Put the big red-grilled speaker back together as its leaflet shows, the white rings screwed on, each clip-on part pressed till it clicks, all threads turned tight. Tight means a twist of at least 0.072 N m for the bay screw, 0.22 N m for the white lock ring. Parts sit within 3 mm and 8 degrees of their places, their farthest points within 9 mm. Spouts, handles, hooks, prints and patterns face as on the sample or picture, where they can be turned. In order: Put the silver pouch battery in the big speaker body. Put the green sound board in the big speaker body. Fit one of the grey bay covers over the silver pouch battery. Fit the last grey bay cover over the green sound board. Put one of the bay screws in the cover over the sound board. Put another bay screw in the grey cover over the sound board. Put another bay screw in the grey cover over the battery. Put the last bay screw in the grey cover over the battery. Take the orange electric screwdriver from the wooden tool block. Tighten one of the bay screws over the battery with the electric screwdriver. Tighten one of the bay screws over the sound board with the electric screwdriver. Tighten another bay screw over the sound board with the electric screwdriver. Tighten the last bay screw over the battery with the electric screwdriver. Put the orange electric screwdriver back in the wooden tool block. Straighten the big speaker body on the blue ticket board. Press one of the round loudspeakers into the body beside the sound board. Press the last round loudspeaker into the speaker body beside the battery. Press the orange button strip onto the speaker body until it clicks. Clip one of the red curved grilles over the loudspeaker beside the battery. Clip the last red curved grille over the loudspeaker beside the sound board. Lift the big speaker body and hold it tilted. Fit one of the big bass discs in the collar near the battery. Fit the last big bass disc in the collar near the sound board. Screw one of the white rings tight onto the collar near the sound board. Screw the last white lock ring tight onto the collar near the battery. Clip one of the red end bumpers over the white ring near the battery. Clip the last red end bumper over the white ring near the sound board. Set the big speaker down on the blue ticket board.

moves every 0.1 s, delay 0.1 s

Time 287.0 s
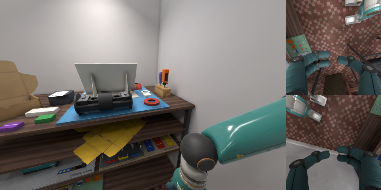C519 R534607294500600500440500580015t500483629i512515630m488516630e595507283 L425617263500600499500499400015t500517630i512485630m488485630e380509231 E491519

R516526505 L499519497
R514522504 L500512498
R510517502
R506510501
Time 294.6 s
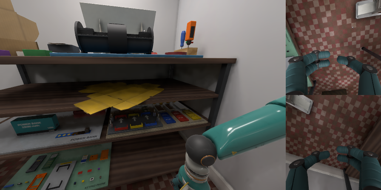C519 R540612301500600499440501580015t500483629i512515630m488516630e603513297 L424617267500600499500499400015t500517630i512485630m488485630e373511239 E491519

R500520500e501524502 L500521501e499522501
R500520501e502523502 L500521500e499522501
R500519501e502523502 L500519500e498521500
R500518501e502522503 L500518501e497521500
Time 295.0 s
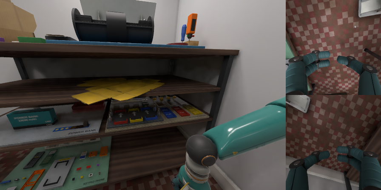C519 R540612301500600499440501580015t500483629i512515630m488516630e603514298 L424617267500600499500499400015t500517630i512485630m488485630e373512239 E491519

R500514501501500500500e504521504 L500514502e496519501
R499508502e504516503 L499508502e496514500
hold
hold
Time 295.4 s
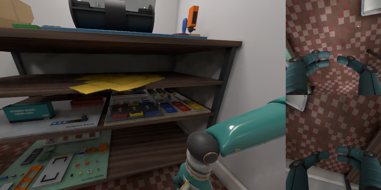C519 R540608301500600500440500580015t500483629i512515630m488516630e605513298 L424614267500600499500499400015t500517630i512485630m488485630e371510239 E491519

hold
R500501499 L501501500
hold
E500520
hold
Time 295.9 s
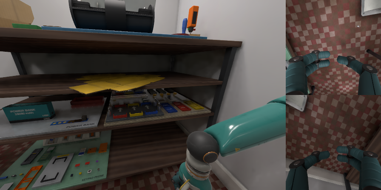C519 R540608301500600500440500580015t500483629i512515630m488516630e605513298 L424614268500600499500499400015t500517630i512485630m488485630e371510239 E491519

hold
hold
hold
hold
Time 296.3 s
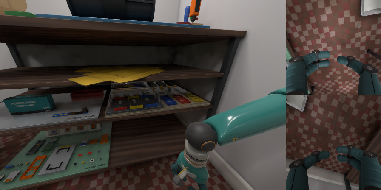C523 R540607301500600500440500580015t500483629i512515630m488516630e605512299 L424612268500600499500499400015t500517630i512485630m488485630e371509239 E491523

hold
hold
L502501498500499499500
L506502496499496497500
L511502493497493495500e501502501
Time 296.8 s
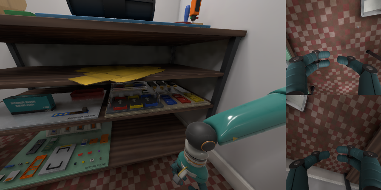C523 R540607301500600500440500580015t500483629i512515630m488516630e605512299 L426613267502600499502499400015t500517630i512485630m488485630e371509239 E491523

L516503491495490493500e502502503
L521503489493487491500e502503503
L525502487492484489500e503504502
L529501486490481488500e503504502
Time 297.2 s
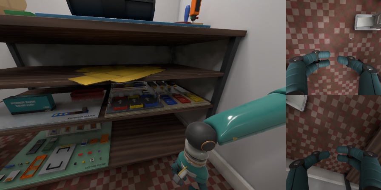C523 R540607301500600500440500580015t500483629i512515630m488516630e605512299 L435614262516598491521488403015t500517630i512485630m488485630e372511240 E491523

L533499486488477487500e504505502
L536497487486474486500e504505503
L538495489485471486500e504505503
L539493493483468486500e505506503
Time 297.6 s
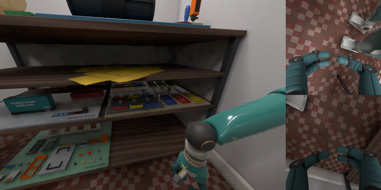C523 R540607301500600500440500580015t500483629i512515630m488516630e605512299 L451613256541590483551462423015t500517630i512485630m488485630e374513241 E491523

L539491497480466486500e505507503
L537490502478463487500e506507504
L535490507476461488500e506507504
L531491513475459488500e506507504
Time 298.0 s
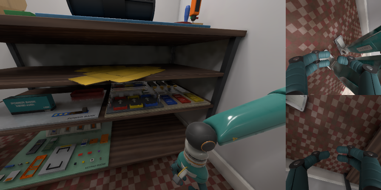C523 R540607301500600500440500580015t500483629i512515630m488516630e605512299 L468608257566574487570433476015t500517630i512485630m488485630e377516243 E491523

L526494518474458489500e507508504
L520498522472457491500e507508504
L514502525470456492500e507508504
L507507526470455493500e508508504
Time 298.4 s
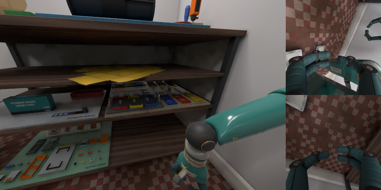C523 R540607301500600500440500580015t500483629i512515630m488516630e605512299 L478607267578562508551430550015t500517630i512485630m488485630e380519245 E491523

L500513524470455495500e508507503
L495517518470457496500e508507503
L492520510471459497500e508508503
L489524500471461500500
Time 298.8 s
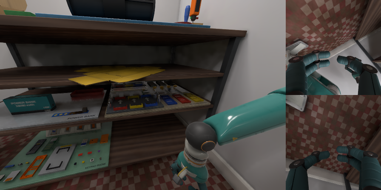C523 R540607301500600500440500580015t500483629i512515630m488516630e605512299 L476614276569566530497462592015t500517630i512485630m488485630e383523246 E491523

L486527492472462502500
L483528487474464504500e508507501
L481528481475467505500e508507503
L478527477476469507500e507506503
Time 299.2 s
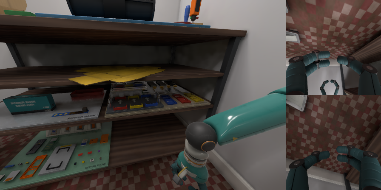C523 R540607301500600500440500580015t500483629i512515630m488516630e605512299 L468626270547582533447497585015t500517630i512485630m488485630e387526247 E491523

L478524473478471508500e507506503
L478521471480473510500e507505503
L479518470482477510500e507505503
L480514470484480510500e506504503
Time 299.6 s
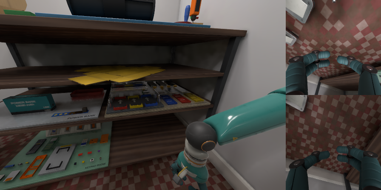C523 R540607301500600500440500580015t500483629i512515630m488516630e605512299 L457636257523595521417509555015t500517630i512485630m488485630e390528247 E491523

L481511471486482510500e505503502
L484508474487485509500e505503502
L486505478490488508500e504503502
L488503481492490507500e503502502
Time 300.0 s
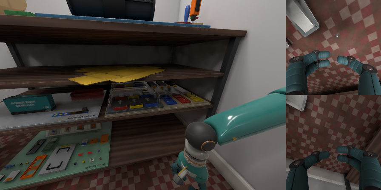C523 R540607301500600500440500580015t500483629i512515630m488516630e605512299 L449640246506600506405504532015t500517630i512485630m488485630e392530248 E491523

L492502485494493506500e503502501
L495501491496496504500e502501501
L497501496498498502500
L499500499
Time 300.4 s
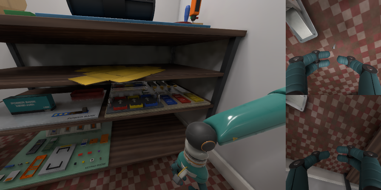C523 R540607301500600500440500580015t500483629i512515630m488516630e605512299 L446640241500600500403500524015t500517630i512485630m488485630e392530248 E491523

hold
hold
hold
L500504500500499500500
L500507500500498500500
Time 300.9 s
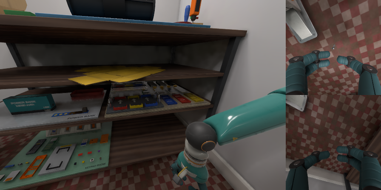C523 R540607301500600500440500580015t500483629i512515630m488516630e605512299 L446641241500600500403500524015t500517630i512485630m488485630e393531248 E491523

L500509500500497499500
L500511500500496499500
L500511499500496500500
L500511499499496500500
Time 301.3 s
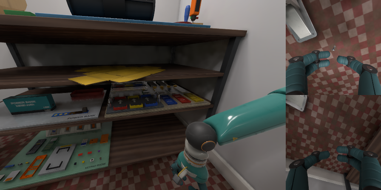C523 R540607301500600500440500580015t500483629i512515630m488516630e605512299 L446645241500600500402500519015t500517630i512485630m488485630e395533246 E491523

L501510500500497500500
L500508500500498500500
hold
L500501500500499500500
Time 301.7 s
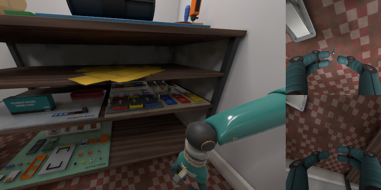C523 R540607301500600500440500580015t500483629i512515630m488516630e605512299 L446649241500600500401501515015t500517630i512485630m488485630e397534245 E491523

hold
hold
hold
hold
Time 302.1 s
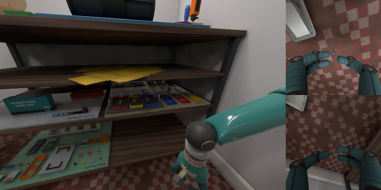C523 R540607301500600500440500580015t500483629i512515630m488516630e605512299 L446649241500600500401500514015t500517630i512485630m488485630e397534245 E491523

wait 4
L500502500
L500504500
L501505499
L500504500
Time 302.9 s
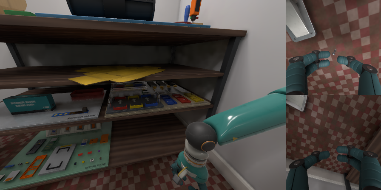C523 R540607301500600500440500580015t500483629i512515630m488516630e605512299 L446650240501600500401501514015t500517630i512485630m488485630e398535245 E491523

L500502500
hold
hold
hold
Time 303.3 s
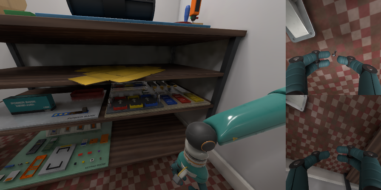C523 R540607301500600500440500580015t500483629i512515630m488516630e605512299 L446651240500600500401500514015t500517630i512485630m488485630e398535244 E491523

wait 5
L500501500
hold
hold
hold
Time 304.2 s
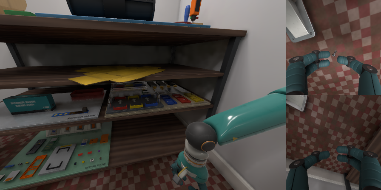C523 R540607301500600500440500580015t500483629i512515630m488516630e605512299 L446651240500600500401500514015t500517630i512485630m488485630e398535244 E491523

hold
Le499501494
L500500501e498501489
Le498501483
Le498502476
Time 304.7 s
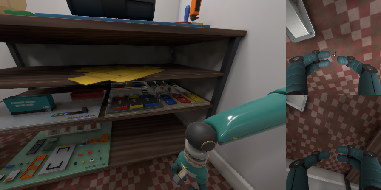C523 R540607301500600500440500580015t500483629i512515630m488516630e605512299 L447651240501600500401501514015t500517630i512485630m488485630e397536240 E491523

L499500501501500500500e499503473
Le501503472
L500500501e503502472
Le504502476
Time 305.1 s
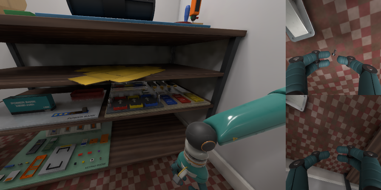C523 R540607301500600500440500580015t500483629i512515630m488516630e605512299 L447651240501600500401501514015t500517630i512485630m488485630e398537228 E491523

L500500501e506502476
L499500501501500501500e508502474
L499500501e510503473
L499500501e511503473
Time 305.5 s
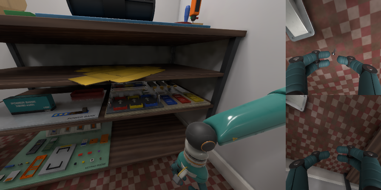C523 R540607301500600500440500580015t500483629i512515630m488516630e605512299 L447651240500600500401500514015t500517630i512485630m488485630e401538217 E491523

Le512502476
hold
hold
L500500500
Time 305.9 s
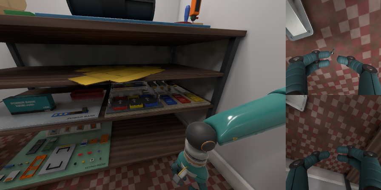C523 R540607301500600500440500580015t500483629i512515630m488516630e605512298 L447651240500600499401500514015t500517630i512485630m488485630e404538211 E491523

hold
hold
hold
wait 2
Le493499513
